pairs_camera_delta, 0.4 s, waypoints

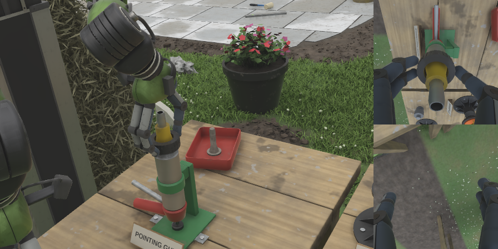R -196 202 539, 15 89 42, 60 25 -76, 126, tips 0 -75 146, 12 74 147, -12 74 147. L -44 26 810, 11 87 48, 64 -43 63, 56, tips 0 37 145, 12 -35 146, -12 -36 146. Camera 640, -11 -87 -48

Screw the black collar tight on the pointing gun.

R: position x=-1 y=+0 z=+0 rotation rx=+0.1 ry=-0.2 rz=+0.0 | L: position x=+0 y=-1 z=+1 rotation rx=+3.1 ry=+24.6 rz=+14.1 grip=-21 thumb thumb_x=+0 thumb_y=-22 thumb_z=-6 index index_x=+0 index_y=+16 index_z=-3 middle middle_x=+0 middle_y=+16 middle_z=-3
